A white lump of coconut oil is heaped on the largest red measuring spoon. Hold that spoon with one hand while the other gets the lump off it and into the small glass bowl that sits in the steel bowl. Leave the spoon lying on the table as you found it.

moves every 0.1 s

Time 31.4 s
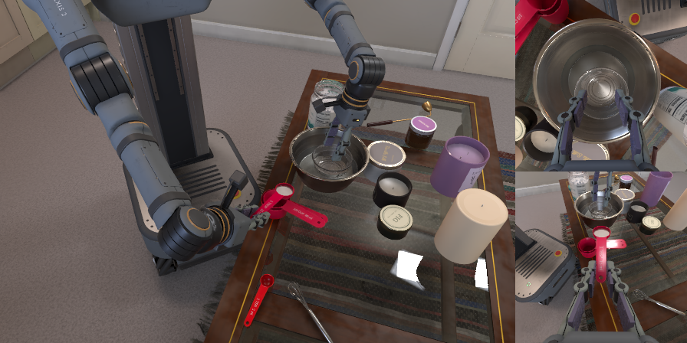C547 R500659371547562563580501440016e432601399 L550677442480598495477500597049e543606520

hold
hold
hold
L501495499
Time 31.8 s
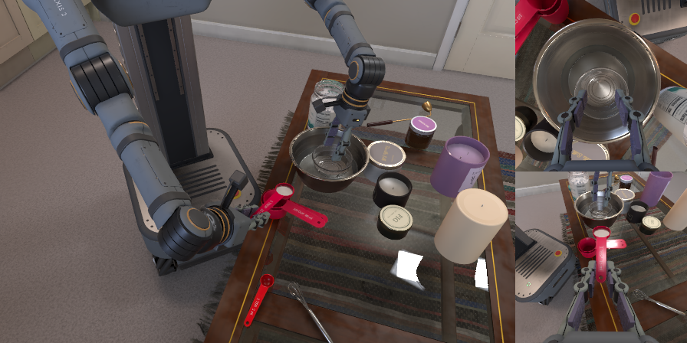C547 R500659371547562563580501440016e432601399 L550677442480598495477500597049e543606520

L501487499
L502472499
L501462497
L493460486499495504500
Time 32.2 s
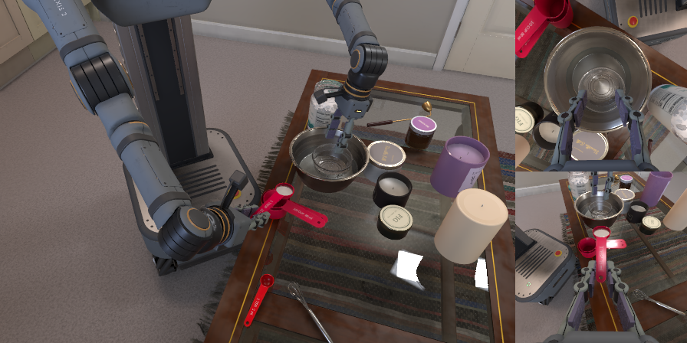C547 R500659371547562563580501440016e432601399 L550668442480598495477501597049e550597522

L483466474498490508500
L475475463496484512500
L471481458496482513500
L470484456495481513500
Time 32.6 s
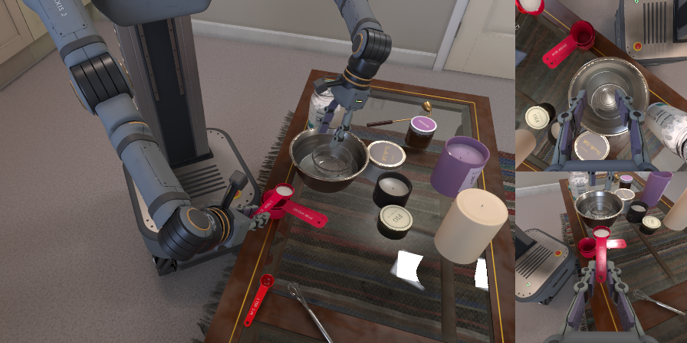C547 R499659371547562563580501440016e432601399 L544658433472595489465501594049e551599518

L470485454494481513500
L470486454492481512500
L470487454492481512500
L469487453491481511500
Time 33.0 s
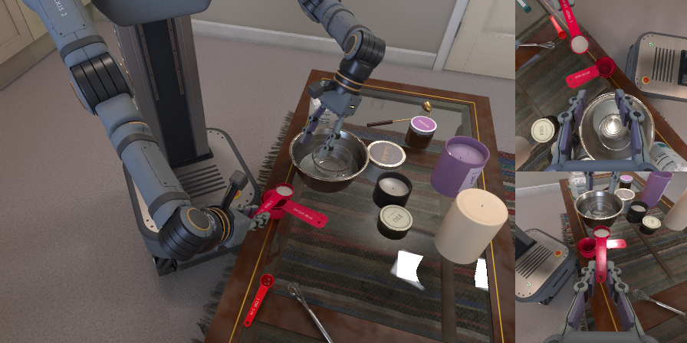C547 R500659371547562563580501440016e432601399 L531652416462588472442501581049e541612510

L468488452491481511500
L466491449490481510500
L464496447490482509500
L465508449493487507500
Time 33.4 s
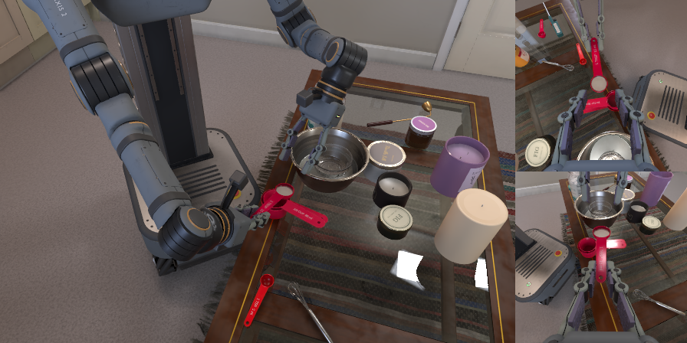C547 R500659371547562563580501440016e432601399 L519648398460579454425500566049e525625499

L468519453496492504500
L474525463
L480525473499499500500
L487521484
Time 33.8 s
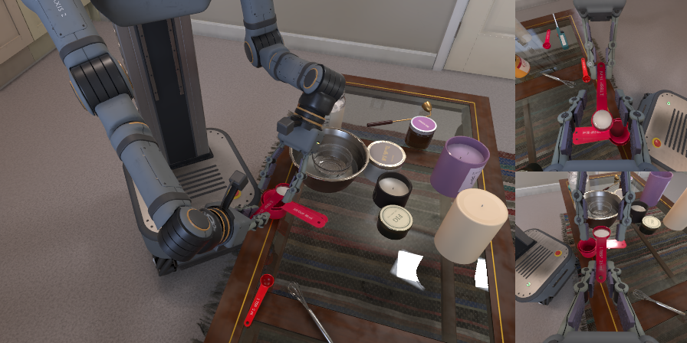C547 R499659371547562563580501440016e432601399 L509654384460576448420500560049e504631486

L493516490
L497510495
hold
hold
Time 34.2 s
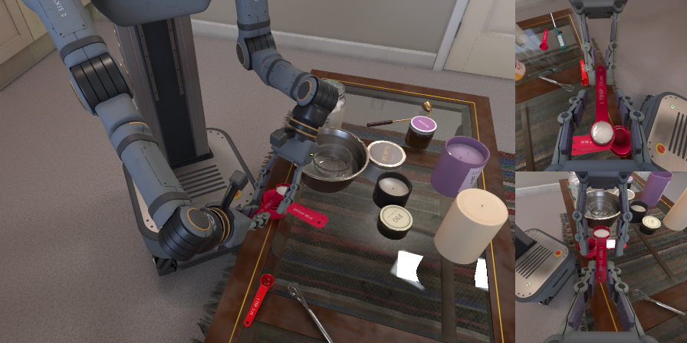C547 R500659371547562563580501440016e432601399 L507658381461576448420500560049e501631484

hold
hold
hold
hold
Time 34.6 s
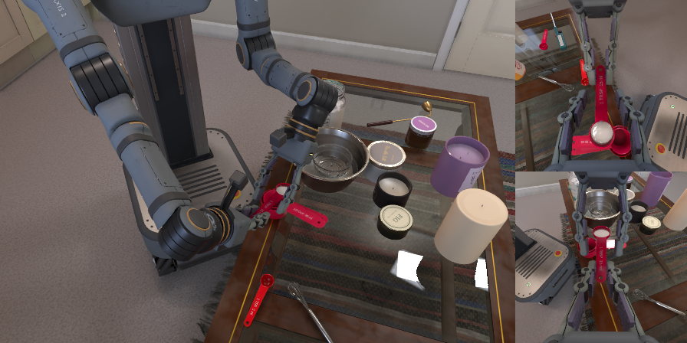C547 R500659371547562563580501440016e432601399 L507658381461576448420500560049e500631484

hold
hold
hold
hold
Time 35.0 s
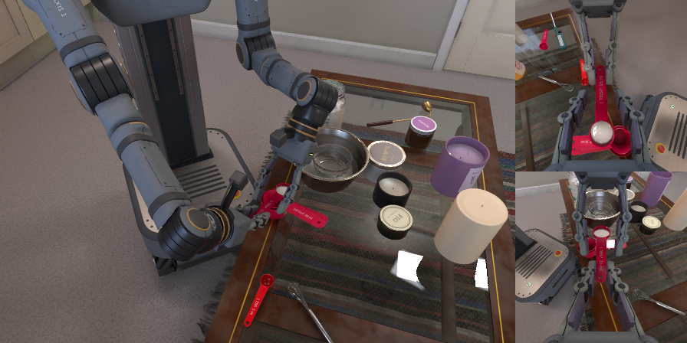C547 R500659371547562563580501440016e432601399 L507658381461576448420500560049e500631484

hold
hold
L501502500500500500460
hold
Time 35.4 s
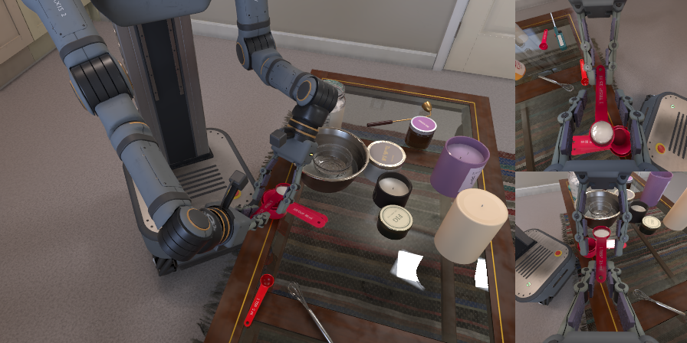C547 R500659371547562563580501440016e432601399 L507658381461576448420500560049e500631484

hold
hold
hold
hold
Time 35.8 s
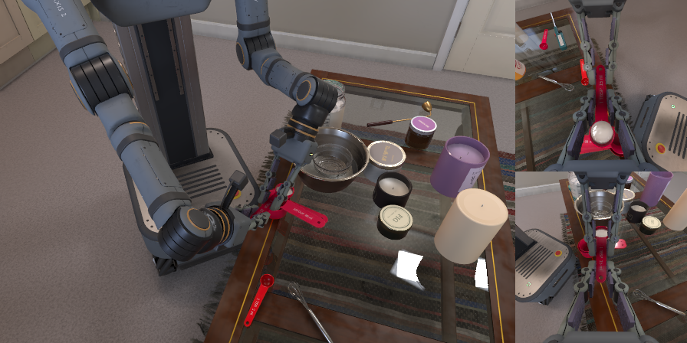C547 R499659371547562563580501440016e432601399 L507658381461576448420501560018e500631484

hold
hold
hold
hold
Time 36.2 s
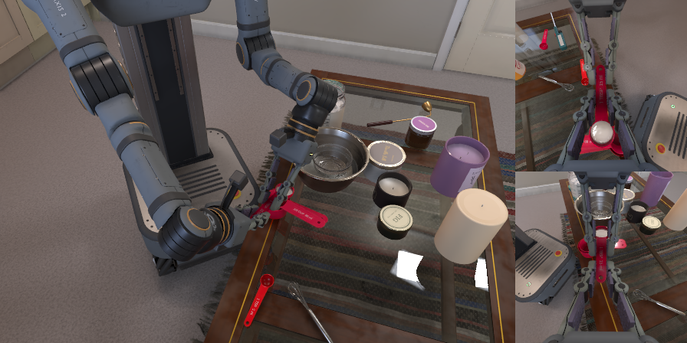C547 R499659371547562563580501440016e432601399 L507658381461576448420501560018e500631484

hold
hold
hold
hold
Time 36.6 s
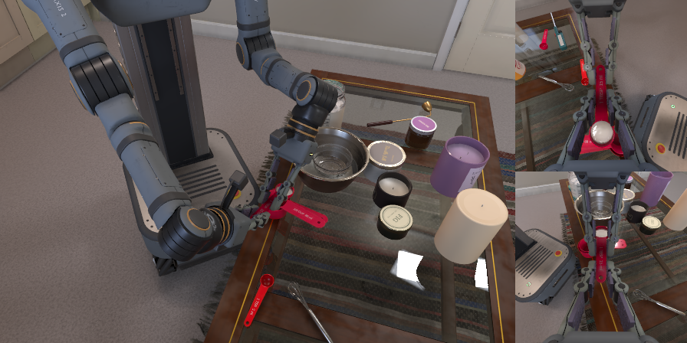C547 R499659371547562563580501440016e432601399 L507658381461576448420501560018e500631484

hold
hold
hold
hold
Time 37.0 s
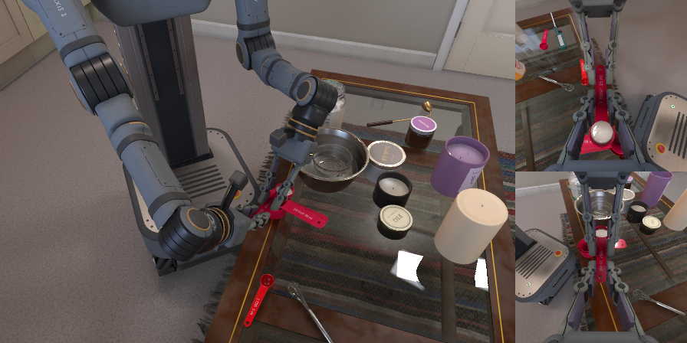C547 R499659371547562563580501440016e432601399 L507658381461576448420501560018e500631484

hold
hold
hold
hold
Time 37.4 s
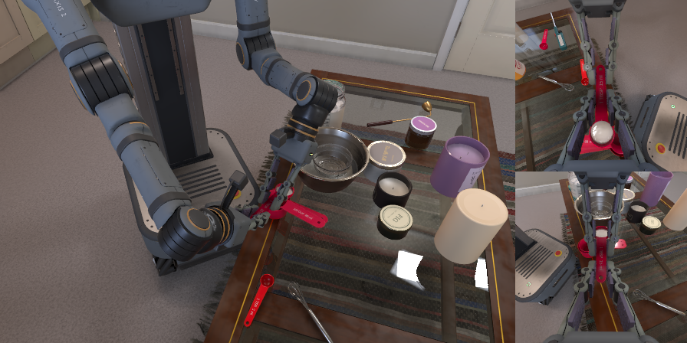C547 R499659371547562563580501440016e432601399 L507658381461576448420501560018e500631484

hold
hold
hold
hold
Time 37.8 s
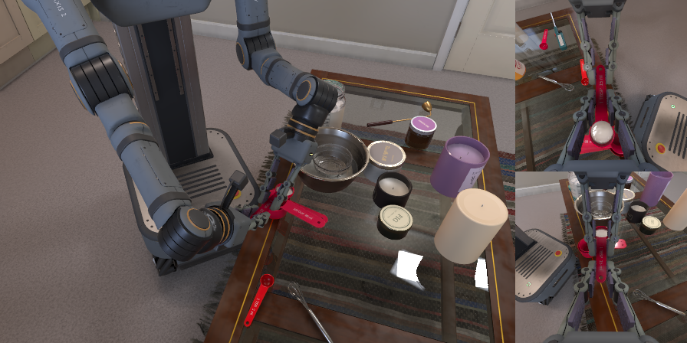C547 R499659371547562563580501440016e432601399 L507658381461576448420501560018e500631484

hold
hold
hold
hold
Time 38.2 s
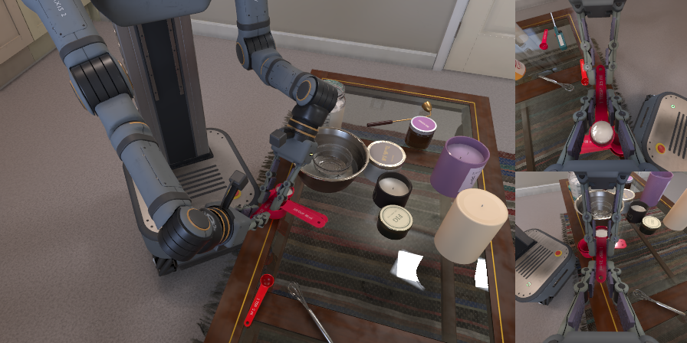C547 R499659371547562563580501440016e432601399 L507658381461576448420501560018e500631484

hold
hold
hold
hold
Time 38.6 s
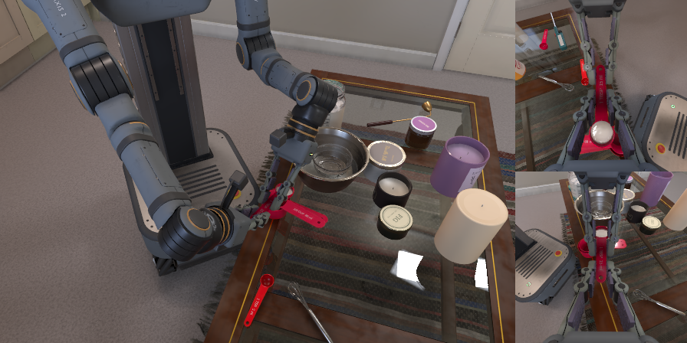C547 R499659371547562563580501440016e432601399 L507658381461576448420501560018e500631484

hold
hold
hold
hold
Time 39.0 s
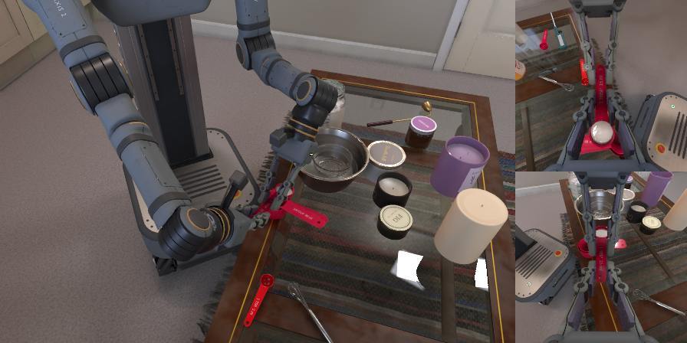C547 R499659371547562563580501440016e432601399 L507658381461576448420501560018e500631484

hold
hold
hold
hold
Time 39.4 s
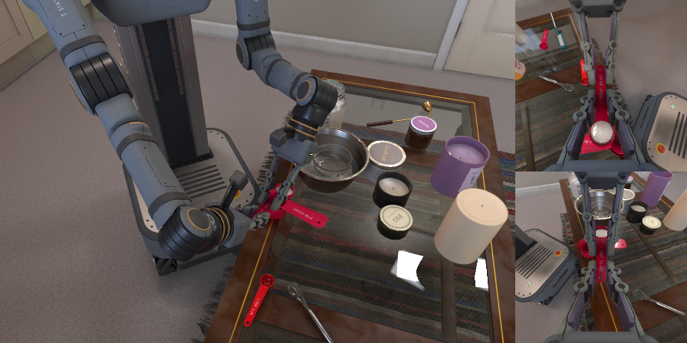C547 R499659371547562563580501440016e432601399 L507658381461576448420501560018e500631484

hold
hold
hold
hold
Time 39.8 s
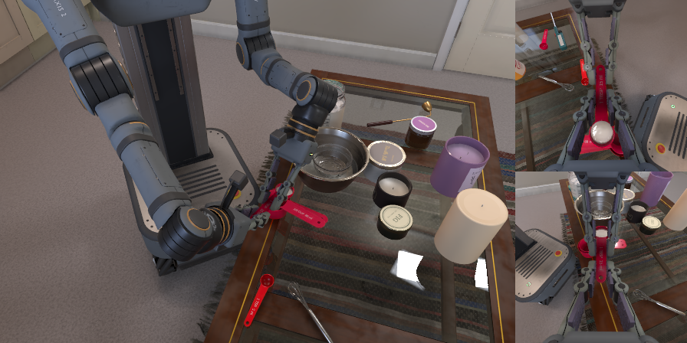C547 R499659371547562563580501440016e432601399 L507658381461576448420501560018e500631484

hold
hold
hold
hold
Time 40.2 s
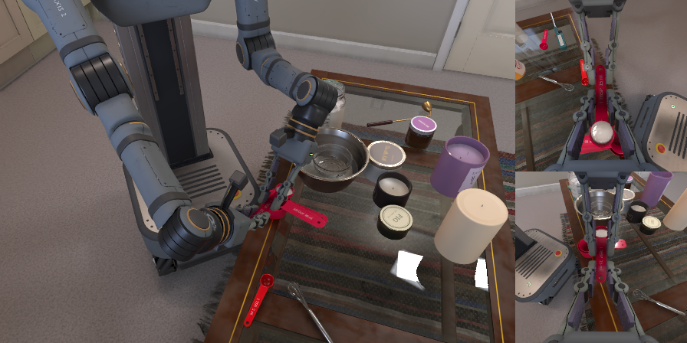C547 R499659371547562563580501440016e432601399 L507658381461576448420501560018e500631484

hold
hold
hold
hold
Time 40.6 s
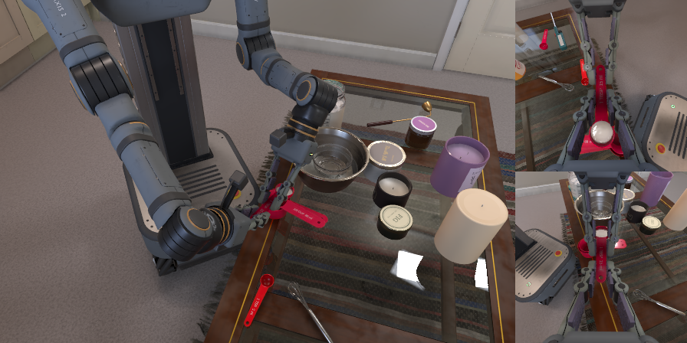C547 R499659371547562563580501440016e432601399 L507658381461576448420501560018e500631484

hold
hold
hold
hold
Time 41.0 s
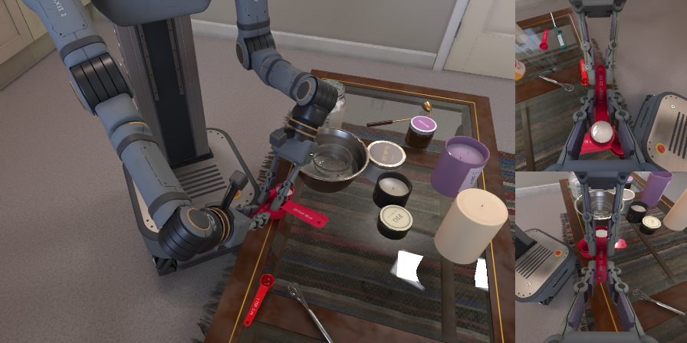C547 R499659371547562563580501440016e432601399 L507658381461576448420501560018e500631484

hold
hold
hold
hold
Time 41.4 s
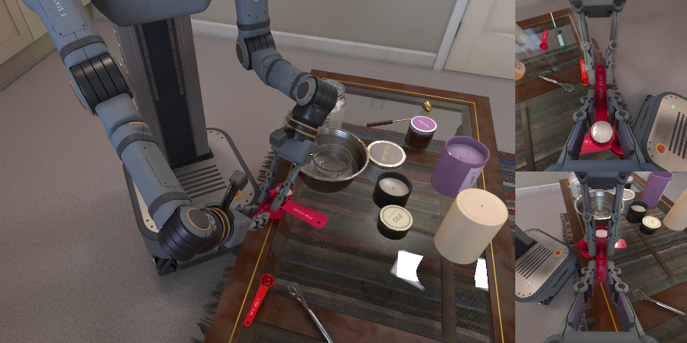C547 R499659371547562563580501440016e432601399 L507658381461576448420501560018e500631484

hold
hold
hold
hold
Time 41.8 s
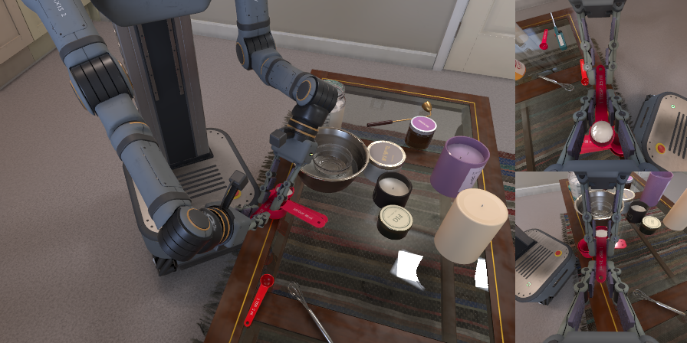C547 R499659371547562563580501440016e432601399 L507658381461576448420501560018e500631484

hold
hold
hold
hold
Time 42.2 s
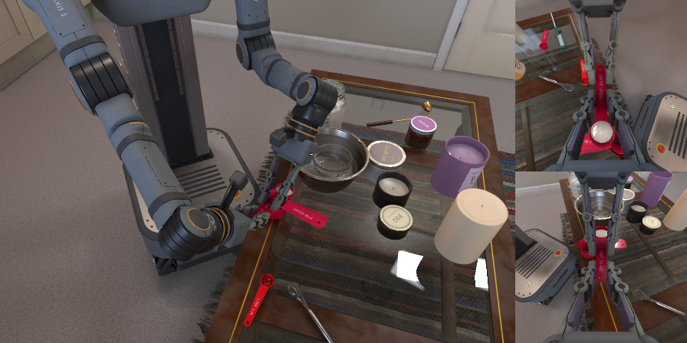C547 R499659371547562563580501440016e432601399 L507658381461576448420501560018e500631484

hold
hold
hold
hold
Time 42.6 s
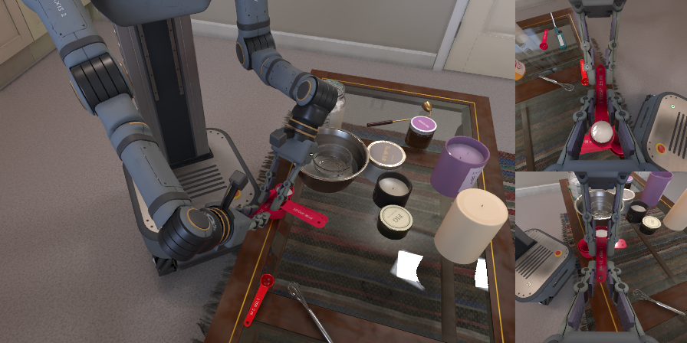C547 R499659371547562563580501440016e432601399 L507658381461576448420501560018e500631484

R502502498500500500540
R502502498500500500540
R502502498500500500540
R503503498500500500540 L501502499
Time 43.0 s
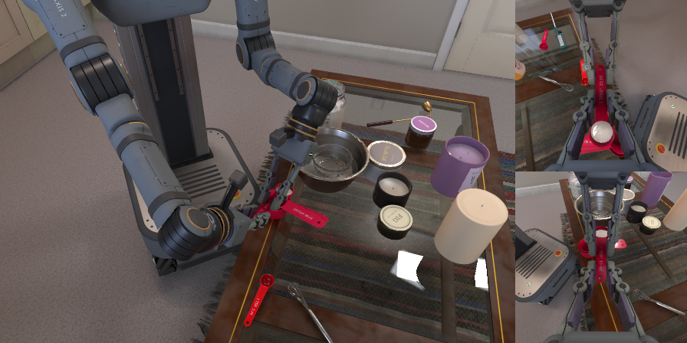C547 R499659371547562563580501440023e432602400 L507658381461576448420501560018e500631484

R503503498500500500537
hold
hold
hold
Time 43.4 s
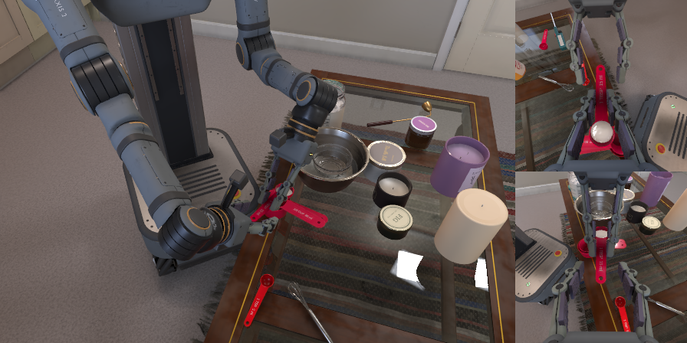C547 R500659371547562563580501440060e432602400 L507658381461576448420501560018e500631484

hold
R502503497
R501502497
R500500495
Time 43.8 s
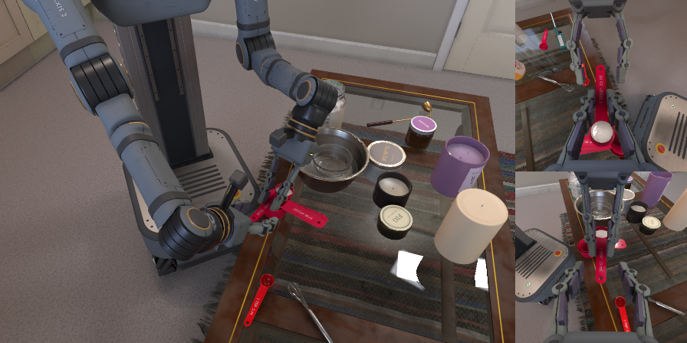C547 R500659371547562563580501440060e432602399 L507658381461576448420501560018e500631484

R498497492
R494494488
R490490483500500501500 L503502499
R482490476500501502500 L508502497501499500500
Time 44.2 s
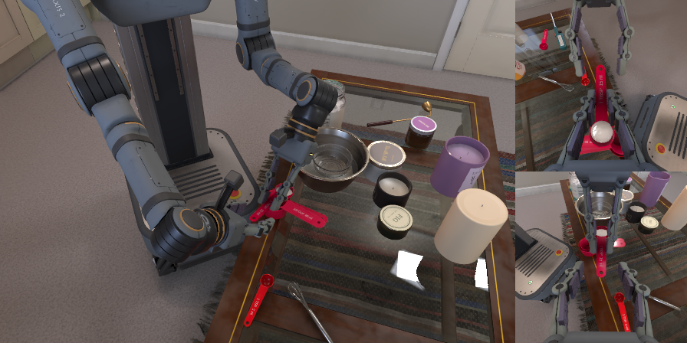C547 R498657369547562563580501440060e431601398 L507658381461576448420501560018e500631484

R474491470499503503500 L516502493501496499500
R467499467499505505500 L528502486502492499500
R463506468498506506540 L539502480503489498500
R464511471498506506540 L551502475504485497500
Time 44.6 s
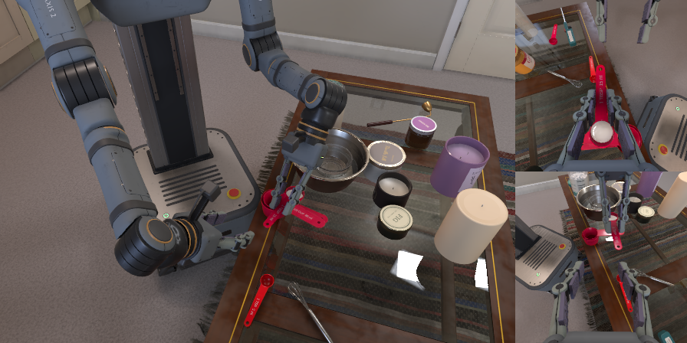C547 R486654358547565560577504436060e425600394 L515658377466577447416500554018e506630481

R468511475498505505540 L558502473504483497500
R476508481499503503540 L562502472504482497500
R484506487499502502540 L563502473505482497500
R492504492500501501530 L564502473505481497500
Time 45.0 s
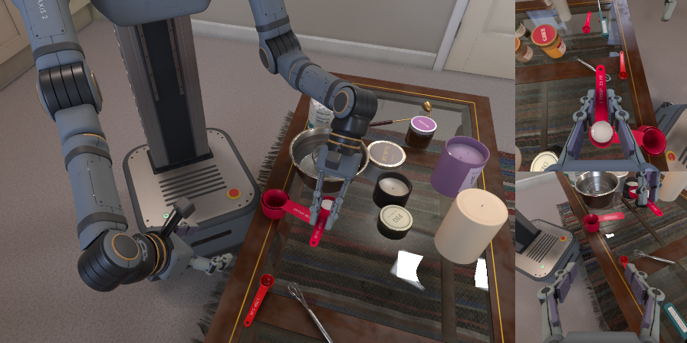C547 R476657351547568556573505432088e420600391 L536658368479581445407500536018e517626472

L565502475506481497500
L566502477506481497500
L566504480506481498500
L565511482506480498500
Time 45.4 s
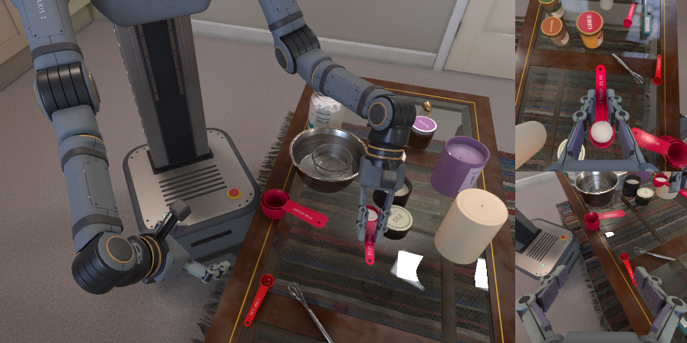C547 R475657351547569556573506432105e420600391 L555658361491585448402500517018e526618460

L560520484507481499500
L548531487507484499500
L535538491507489499500
L519536495505493498500
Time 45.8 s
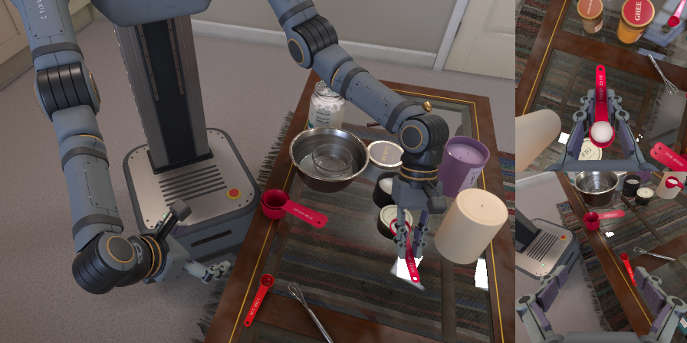C547 R475657351547569556573506432105e420600391 L576667356502589455400500495018e532606448

L510528496504496499500
L503517497
L502509497
hold
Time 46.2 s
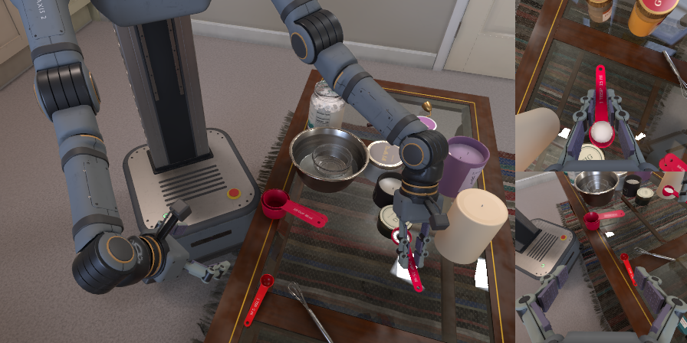C547 R475657351547569556573506432105e420600391 L578673355505591458400501491018e533602443

hold
hold
hold
hold
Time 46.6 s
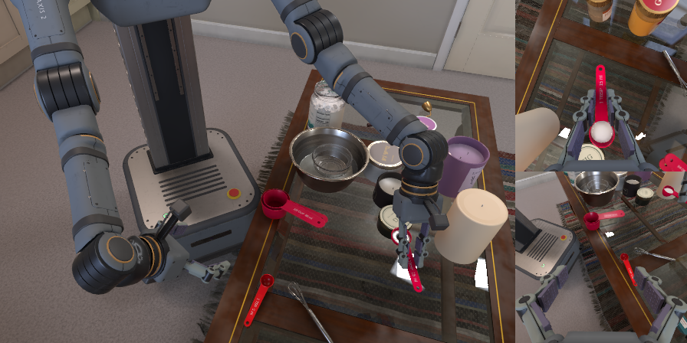C547 R475657351547569556573506432105e420600391 L578673355505591458400501491018e533602443

R502504498
R503504497
R503504497
hold
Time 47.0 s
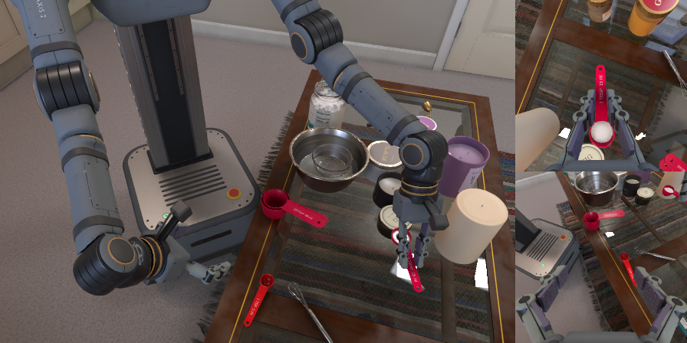C547 R475657351547568556573506432105e420599390 L578673355505591458400501491018e533602443

hold
hold
R501504498 L502505498
R501509498e496513503 L502511498e496515505
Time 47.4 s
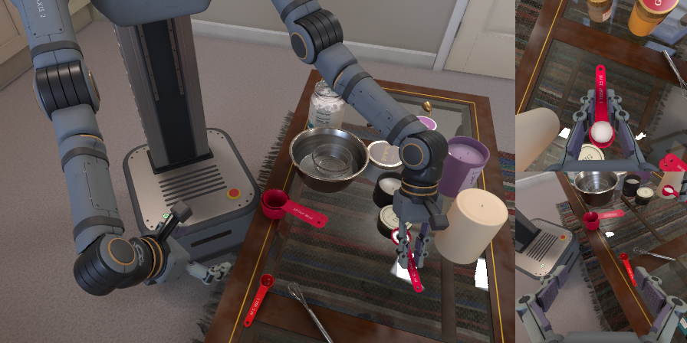C547 R476658350547569556573506432105e420599390 L578673355505591458400501491018e533602443

R501518498e496523503 L502520498e496524505
R502527498e496530503 L502529498e496532504
R502533498e496531501 L503533497e497533503
R502533498e497531501 L503533497e497533503
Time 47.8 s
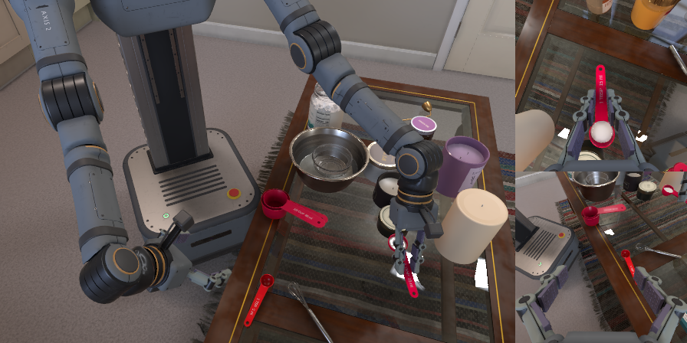C547 R475665350547569556573506432105e420606390 L578681356505591458400501491018e533609443

R501529498e496533503 L503529497e496535505
R501520498e495529504 L502522498e496531506
L502512498
hold
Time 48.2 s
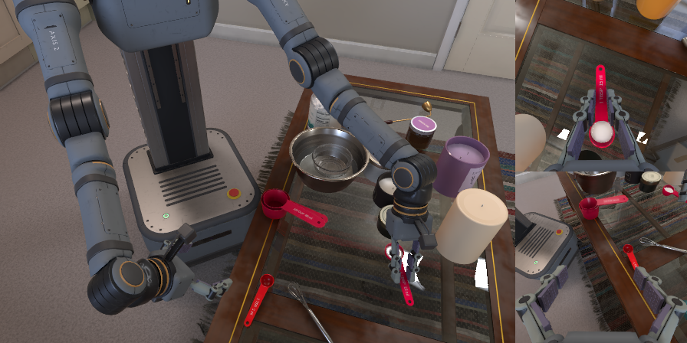C547 R475672350547569556573506432105e420614391 L578688355505591458400501491018e533617444

hold
hold
hold
hold
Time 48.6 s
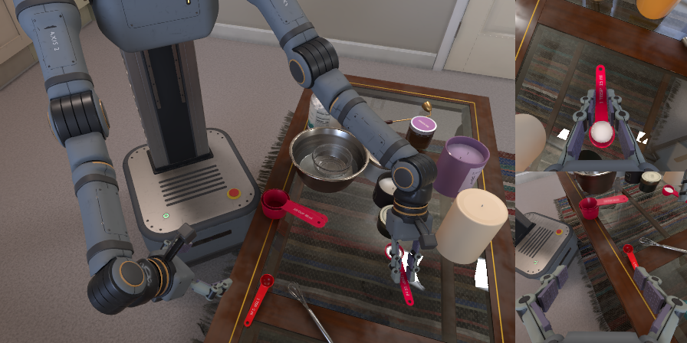C547 R475672350547569556573506432105e420614390 L578688355505591458400501491018e533617443

L502507498
L502510498
L501513498499500500500
L502513497
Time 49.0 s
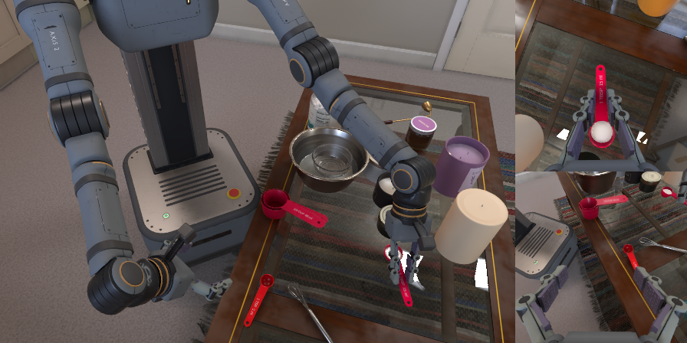C547 R475672350547569556573506432105e420614390 L578690356505591458400501491018e533616443

L502513498
L502512497
L502509498
hold
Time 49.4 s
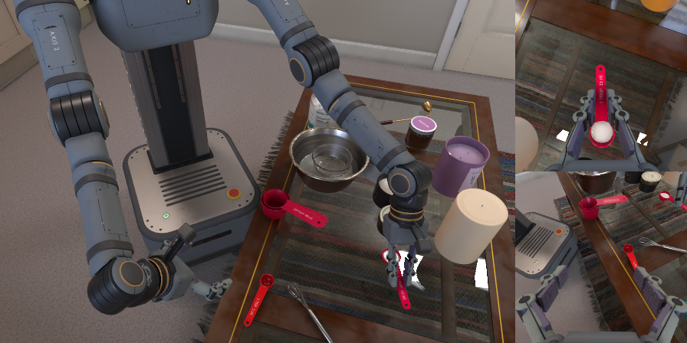C547 R475672350547569556573506432105e420614390 L577693356505590457400501491018e533615442

hold
hold
hold
L502504497500500500537
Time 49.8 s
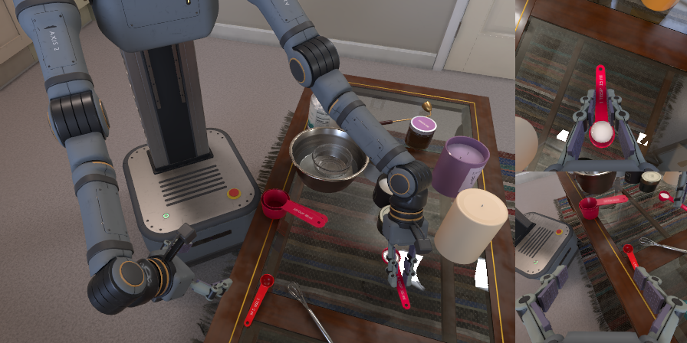C547 R475672350547569556573506432105e420614390 L577693356505590457400501491018e533616442

hold
hold
hold
hold
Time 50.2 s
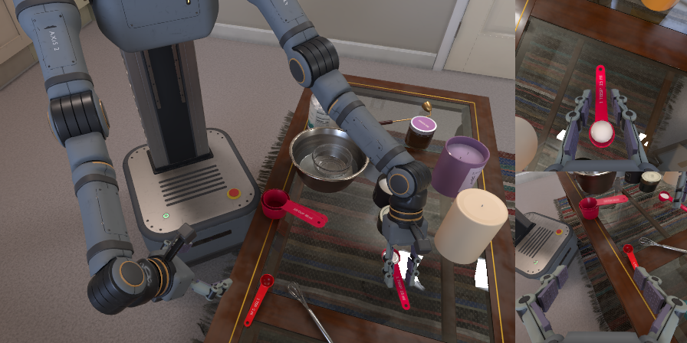C547 R475672350547569556573506432105e420614390 L577693356505590457400501491033e533616442

hold
hold
hold
hold
